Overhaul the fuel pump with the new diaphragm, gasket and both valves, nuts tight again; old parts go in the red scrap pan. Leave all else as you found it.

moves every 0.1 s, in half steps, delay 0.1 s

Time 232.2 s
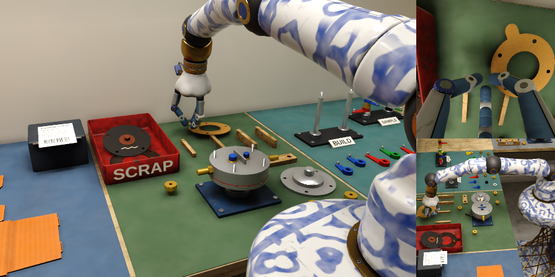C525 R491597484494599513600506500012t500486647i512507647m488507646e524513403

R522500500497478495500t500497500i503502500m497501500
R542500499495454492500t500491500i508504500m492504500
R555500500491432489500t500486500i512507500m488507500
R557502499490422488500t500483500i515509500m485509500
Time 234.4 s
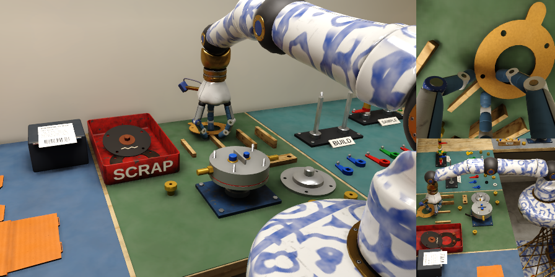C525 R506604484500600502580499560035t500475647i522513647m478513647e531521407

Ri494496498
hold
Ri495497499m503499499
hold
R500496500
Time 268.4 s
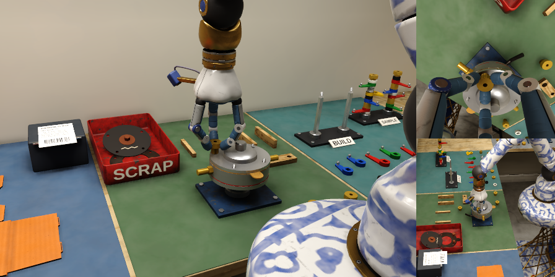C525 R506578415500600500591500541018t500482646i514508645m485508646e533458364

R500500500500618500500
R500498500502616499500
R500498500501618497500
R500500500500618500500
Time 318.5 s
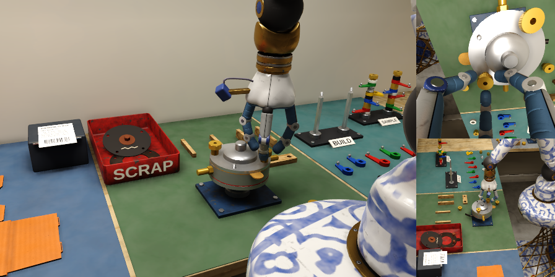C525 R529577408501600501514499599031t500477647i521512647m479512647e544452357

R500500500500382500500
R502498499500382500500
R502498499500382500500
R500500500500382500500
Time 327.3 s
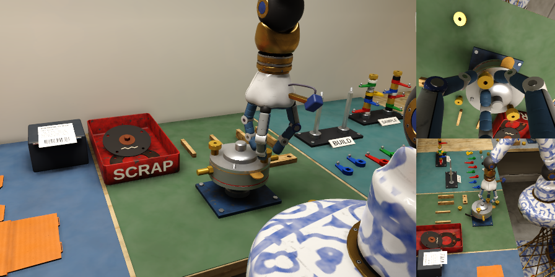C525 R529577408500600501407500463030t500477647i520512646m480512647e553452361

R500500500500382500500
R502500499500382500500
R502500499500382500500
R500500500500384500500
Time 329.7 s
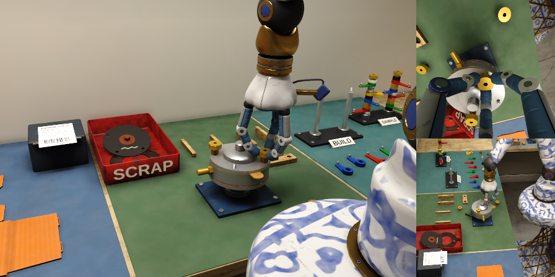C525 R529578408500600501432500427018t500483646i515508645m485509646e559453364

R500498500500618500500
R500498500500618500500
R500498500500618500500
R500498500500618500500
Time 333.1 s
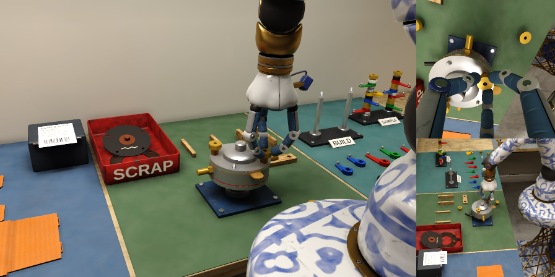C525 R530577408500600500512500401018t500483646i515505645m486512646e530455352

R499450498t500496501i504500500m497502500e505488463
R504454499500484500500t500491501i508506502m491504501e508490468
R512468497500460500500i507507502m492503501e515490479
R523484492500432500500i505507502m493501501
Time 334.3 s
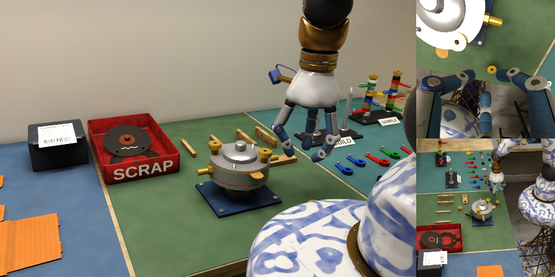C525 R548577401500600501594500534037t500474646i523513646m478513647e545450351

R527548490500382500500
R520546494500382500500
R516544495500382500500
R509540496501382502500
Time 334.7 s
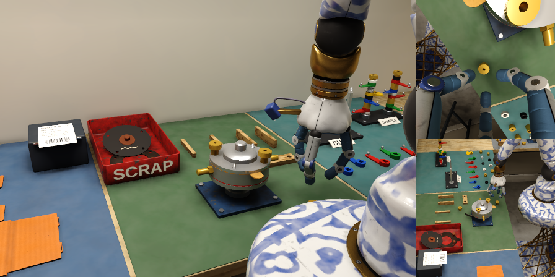C525 R552586400501600500544500590037t500474646i523513646m478513647e547452358

R506532498501384502500
R504526499500400500500
R502520499500424500500
R499512498500452500500
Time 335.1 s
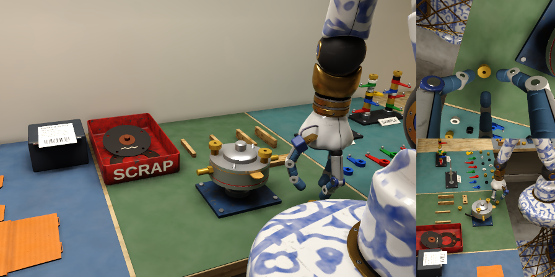C525 R554593399500600500467500594037t500474646i523513646m478513647e552455366

R500504500500480500500
hold
hold
R501516497
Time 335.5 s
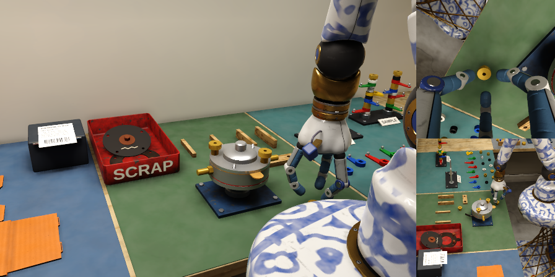C525 R553594399500600500453500588037t500474646i523513646m478513647e553456368

R501532494
R501534497
R502528499
R502516499
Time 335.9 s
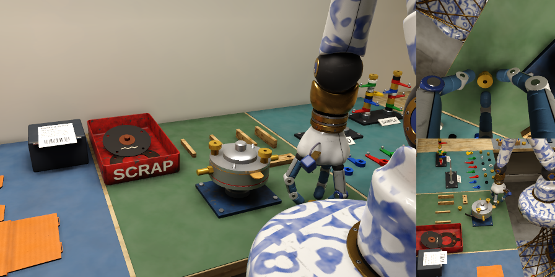C525 R554601399500600500453500588037t500474646i523513646m478513647e553460375

R500504500
hold
hold
Rt500502501i499499501m502498500
Rt500507501i494496501m507496500
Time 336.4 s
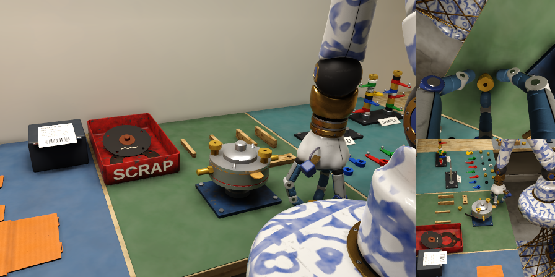C525 R554601399500600500453500588036t500474646i523513646m478513647e553460376

Rt500506500i495497500m505497500
Rt500504499i494497498m506496498
Rt500503500i497499500m502499500
Rt500505500i496498500m504498500
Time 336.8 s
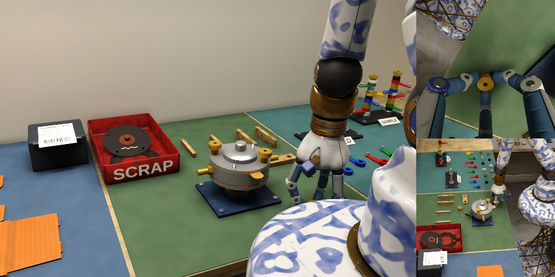C525 R554601399500600500453500588023t500480646i517510646m484509646e553460376

Rt500502500m499501500
Ri498499499m502498499
Rt500504497i494496496m507495496
Rt500508496i491495495m511493494
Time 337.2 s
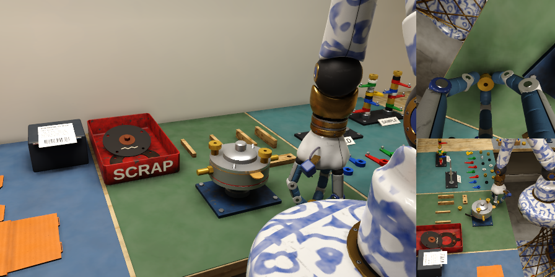C525 R554601399500600500453500588021t500481647i516509646m483509646e553460376

R500496500i492495496m510495495
R500472500
R500446500500496500500
R498444501502476499500
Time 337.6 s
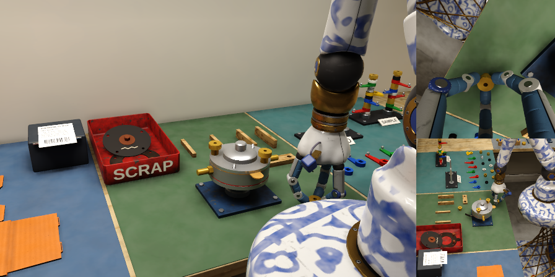C525 R554597399500600500453500588020t500482646i515509646m484509646e553459373

R496452501500450500500t500508497i491495496m510494495
R491452501500420500500t500509496i490494494m512493494
R487446502500396500500t500510496i488493494m513493494
R478442503500384500500
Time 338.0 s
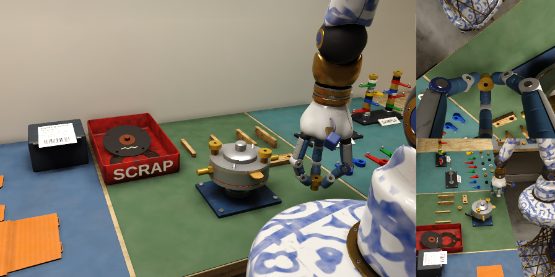C525 R552584399500600501413499549019t500483646i515509646m485509646e557451358

R469442504500384500500
R460446505500384500500
R453450505498384501500
R447458503498384501500
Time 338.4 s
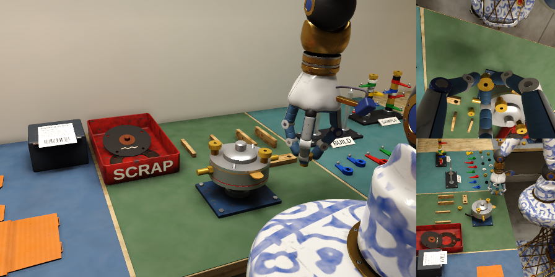C525 R543572400500600501407500464019t500483646i515509646m485509646e558448348

R443466504500384500500
R438472504500384500500
R437480506500384500500
R434488505498384501500
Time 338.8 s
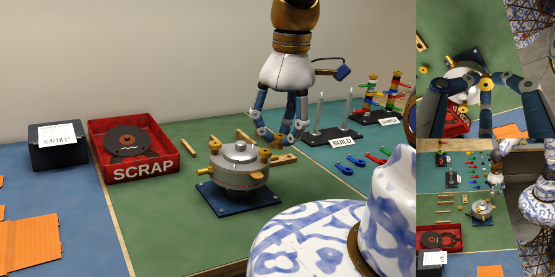C525 R532567400500600500458500409019t500483646i515509646m485509646e557447346

R434496505498388501500
R448504505501406502500
R464510504501426502500
R472512501501436502500
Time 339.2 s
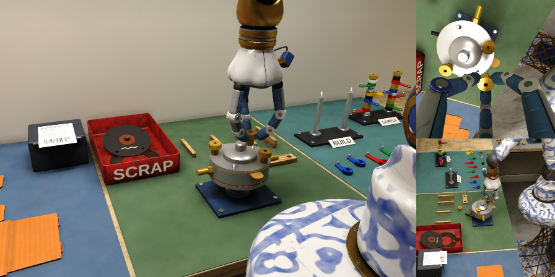C525 R519567401500600500538500407019t500483646i515509646m485509646e554449352

R475518502498438501500m513492493e520512545
R481526500498440501500e545522569
R489528502501452502500e548526566
R494522502501474502500e530520545
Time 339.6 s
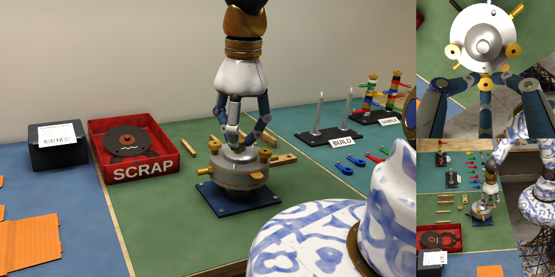C525 R515571402500600500571500429019t500483646i515509646m485509646e558452361

R497516499t500508496i490495495m512493494e513512523
Rt500506497i493496497m509495495
hold
hold
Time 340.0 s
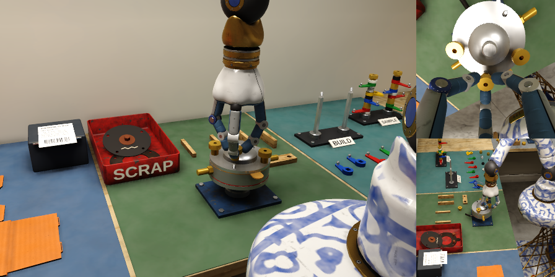C525 R514574401500600500575500434020t500482646i515509646m485509646e562455367

hold
R500500500
R500502500
R500506500e508506512
R500506500e510508515
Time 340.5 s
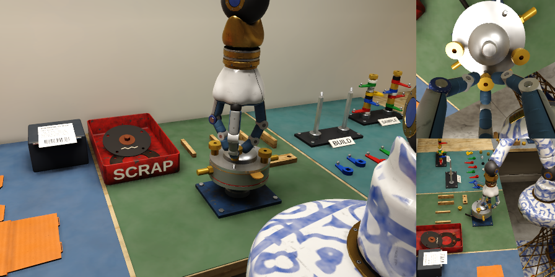C525 R514574401500600500575500434020t500482646i516509646m485509646e563455368

R500506500e509508513
R499508498e506508513
R500510500e506508513
R500510500e507508514
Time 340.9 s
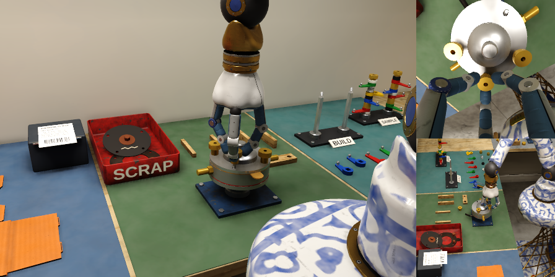C525 R514576401500600500575500434020t500482646i516509646m485509646e564457370

R500508500e506508513
R500504500
hold
hold
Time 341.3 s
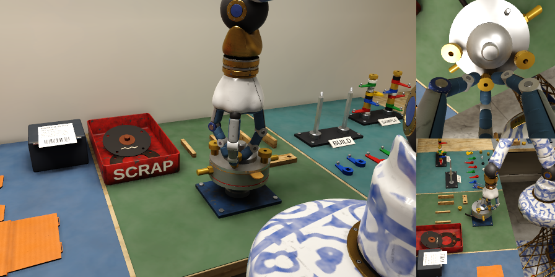C525 R514578401500600500575500434020t500482646i516509646m485509646e565458373

R500500500500524500500t500508497i491495496m510494495
R500502500500552500500t500509496i489494494m512493494
R500502500500580500500i488494494
R500500500500604500500t500510496i487493494m513491493
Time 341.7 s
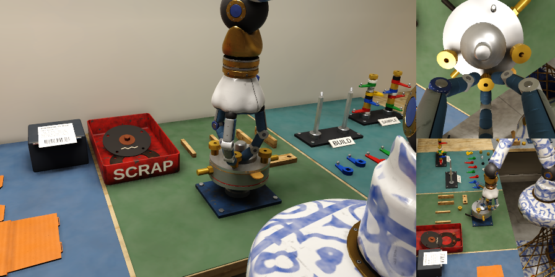C525 R514578401499600500556500417019t500483646i515509646m485509646e564457372

R500500500500616500500t500512495i486493493m515490492
R500500500500618500500t500513494i484492491m517489490
R500500500500618500500t500514493i483491490
R500500500500618500500
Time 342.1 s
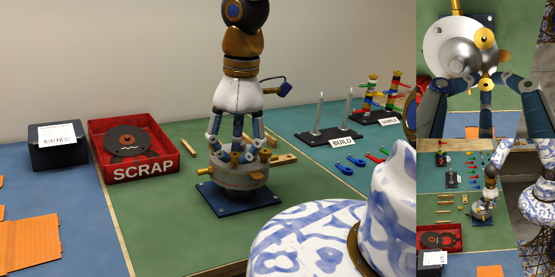C525 R514578402499600500473500404019t500483646i515509646m485509646e558455367

R500500500500618500500i483491491
R500500500500618500500
R500500500500618500500
R500500500499616498500
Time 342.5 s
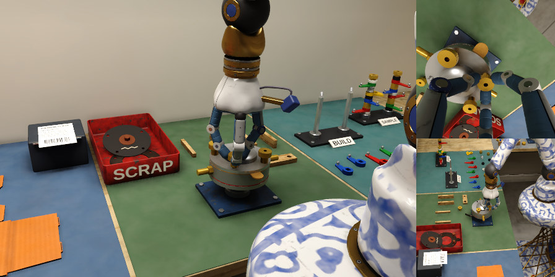C525 R514578402499600501405499470018t500483646i515509646m485509646e551453362

R500500500499616498500
R500500500500618500500
R500500500501618502500
R500500500500616500500
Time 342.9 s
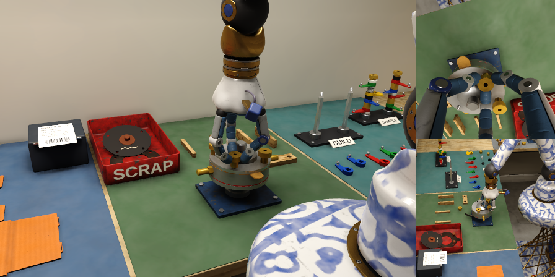C525 R514578402500600500411500545018t500483646i515509646m485509646e548453361

R500500500500618500500
R500500500500616500500
R500500500500616500500
R498500501500618500500
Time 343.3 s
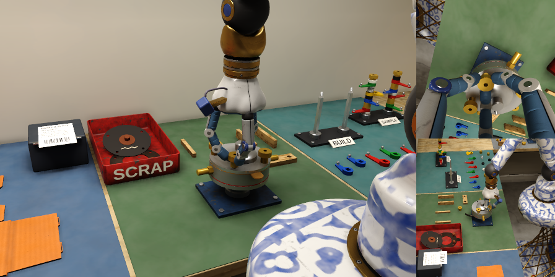C525 R514578402500600500489500599018t500483646i515509646m485509646e544452358

R500500500500618500500
R500500500500618500500
R500500500500618500500
R500500500502616499500
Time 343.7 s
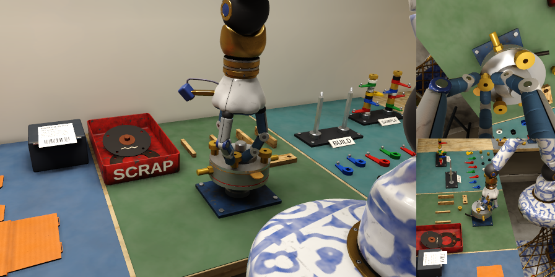C525 R514578402500600500562500579018t500483646i515509646m485509646e541453356

R500500500502616499500
R500500500500618500500
R500500500500618500500
R500500500500618500500
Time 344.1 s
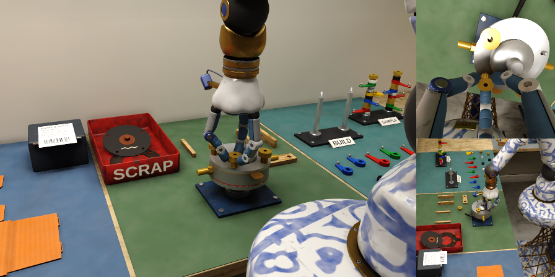C525 R514578402500600501600500503018t500483646i515509646m485509646e537453354

R500500500500618500500
R500500500500618500500
R500502500500616500500
R500502500500608500500e453512476
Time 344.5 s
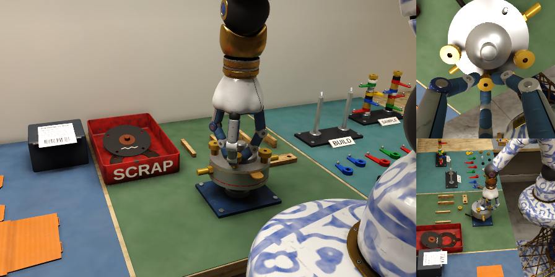C525 R514578402500600501557501418018t500483646i515509646m485509646e532454351

R500500500500568500500
R499500498501524497500m518489489
hold
R500500500500500500500t500511495i486493493m515491492
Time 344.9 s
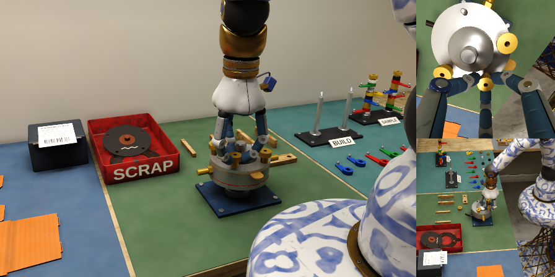C525 R514578402501600501529501404018t500483646i515509646m485509646e527455347

Rt500509496i488495494m512492493
hold
Rt500507497i491496496m509494495
R500500500500494500500t500502499i497498499m503498499e495502496
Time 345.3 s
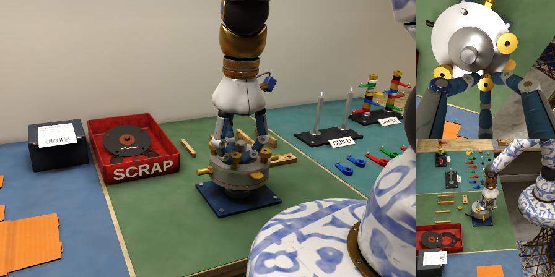C525 R514578402500600501529501404019t500483646i515509646m485509646e527455348

R500498500500486500500t500499500i501500500m500501500e492502495
R500498500500472500500t500499500m499501500
R500500500500456500500t500499500i502501500m499501500
R500498500500426500500t500498500m498501500
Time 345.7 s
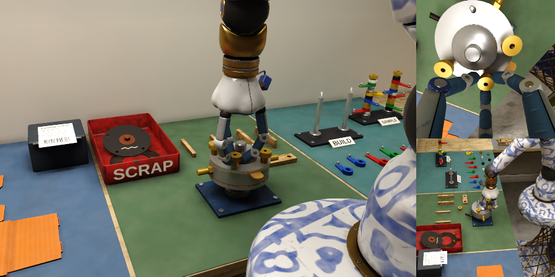C525 R514578402500600501548501412023t500481646i517510646m483510646e527455348

R500496500500398500500t500497500i502501500m498502500
R500496500500386500500
R500498500500382500500i502501500
R500500500500384500500t500499500m499501500
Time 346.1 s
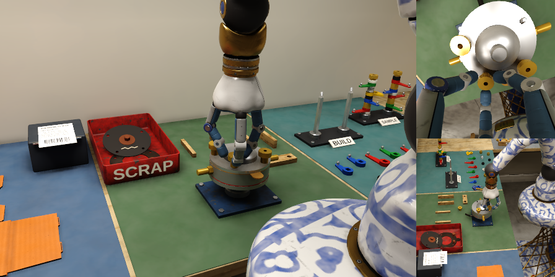C525 R514577402501600501597500475028t500478646i519511646m481511646e532453350

R500500500498382501500t500499500m499500500
R500500500498382501500i501500500m499500500
R501500502500384500500
R500500500500384500500
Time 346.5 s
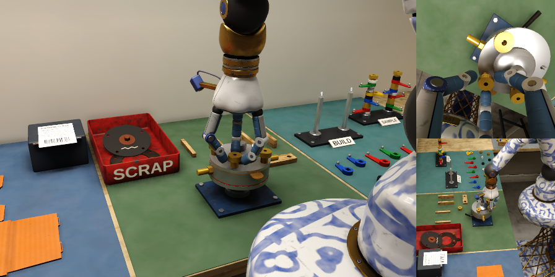C525 R514577402500600501581499559030t500477646i520512646m480511646e536453353

R500498500500384500500
R500498500500382500500
R502500499500384500500
R500500500498382501500
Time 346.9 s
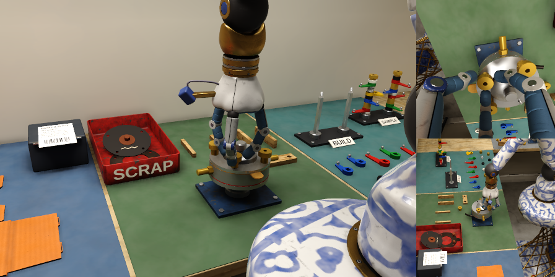C525 R514577402500600501506499600030t500477646i520512646m480511646e540452355

R500500500498382501500
R500500500500384500500
R500500500500384500500
R500500500500382500500
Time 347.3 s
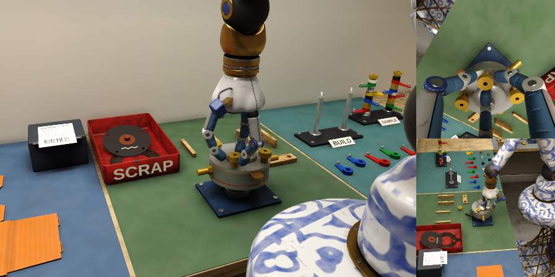C525 R514577402500600501435499576030t500477646i520512646m480511646e543452357

R501500502500384500500
R502500499500384500500
R500500500500384500500
R500498500500382500500
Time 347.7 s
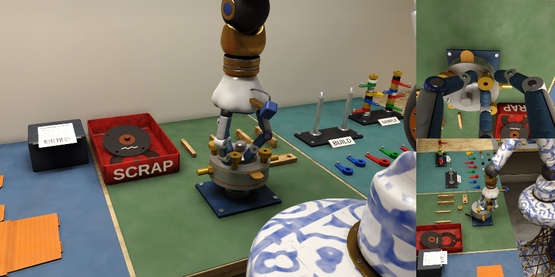C525 R514577401500600500400500498030t500477646i520512646m480511646e546452359

R500498500500382500500
R500500500500382500500
R500500500500384500500
R500500500500384500500
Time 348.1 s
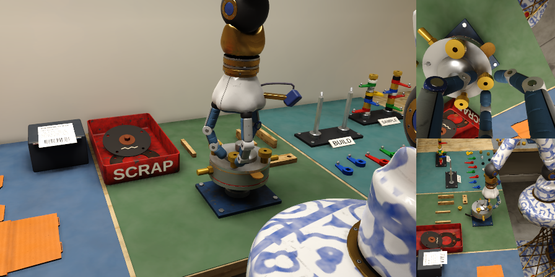C525 R514577402500600500447500415030t500477646i520512646m480511646e550453362

R500500500500382500500
R500500500500384500500
R500500500500384500500
R502500499500384500500
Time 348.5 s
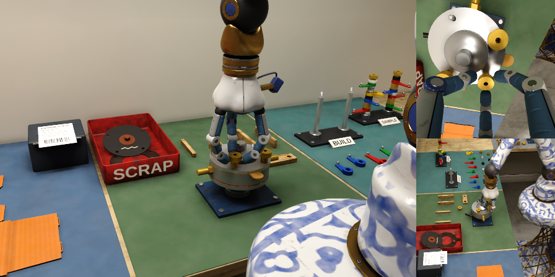C525 R514577401500600500532500405030t500477646i520512646m480511646e555454365

R502502499500392500500e543514529
R500500500500432500500
R501500502498476501500
hold
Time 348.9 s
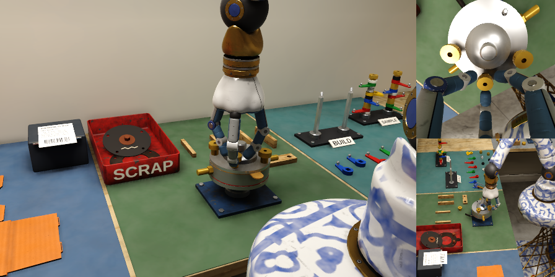C525 R514577402500600500575500434030t500477646i520512646m480511646e560456369

hold
R501500502501504502500t500502500i498499500m502499500
R500502500501508502500t500505500i496498500m504498500e507502503
R500502500500512500500e507504507
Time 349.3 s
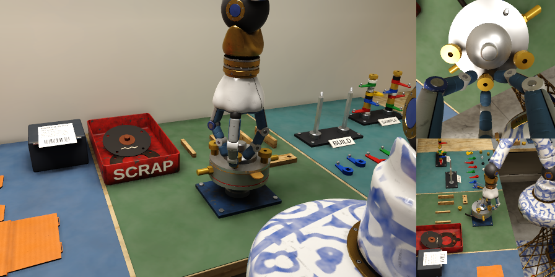C525 R514578402499600500574501433028t500478646i519511646m481511646e561456369

R500500500500514500500t500505500i496498500m504498500
R500500500500516500500t500501499i498499499m501499499
R500500500500524500500t500505497i493496496m507495496
R500500500500560500500t500509496i488494494m511492494
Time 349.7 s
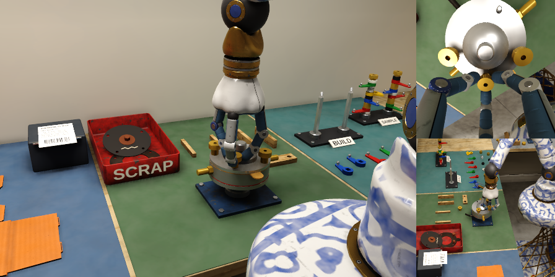C525 R514578402499600500563501423021t500481646i516509646m484510646e561456369

R500500500500598500500t500510496i488494494m512492494
R500498500500616500500i488493494m512492494
R500498500500618500500t500511494i486492492m514491492
R500498500499618498500t500512494i484491491m515490491
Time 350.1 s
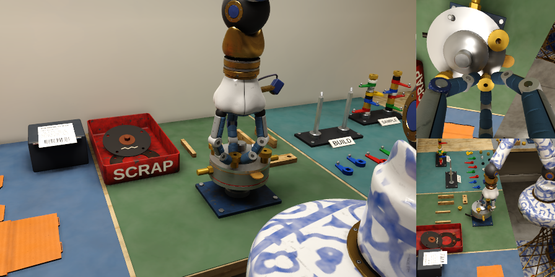C525 R514578402499600500489500401019t500483646i515509646m485509646e555454366

R500498500499618498500t500513493m516489490
R500498500500620500500t500513494
R500498500500620500500
R500498500500618500500
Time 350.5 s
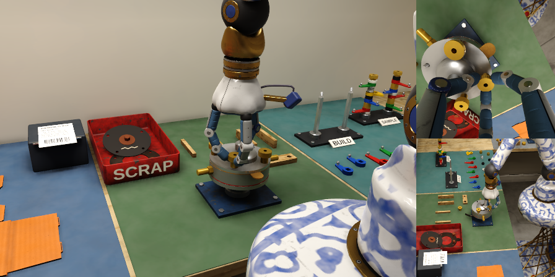C525 R514578402499600500415499447019t500483646i515508645m485509646e551453363

R500498500500616500500
R500498500500618500500
R500498500499620498500
R500498500499620498500
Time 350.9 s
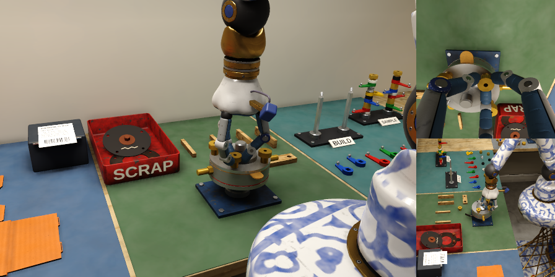C525 R514578402499600500402499521019t500483646i515508645m485509645e548453361

R500498500500618500500
R500498500500618500500
R500498500500620500500
R500498500502618499500
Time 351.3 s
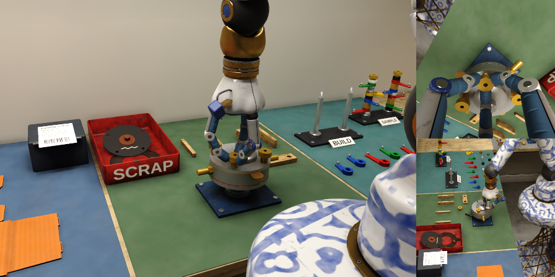C525 R514578402500600500466500594017t500484645i514508645m486508645e543453358

R500498500502618499500
R500498500500618500500
R500498500500618500500
R500500500500620500500
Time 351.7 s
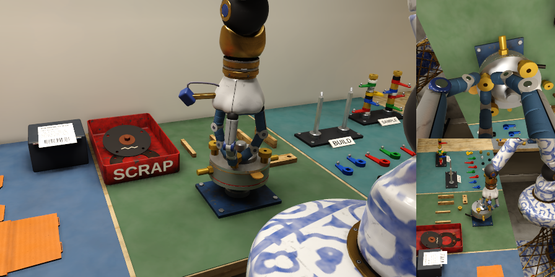C525 R514578402500600500551500586018t500483646i515508645m485509645e539453355

R500500500500620500500
R500498500500618500500
R500498500502618499500
R500500500502618499500
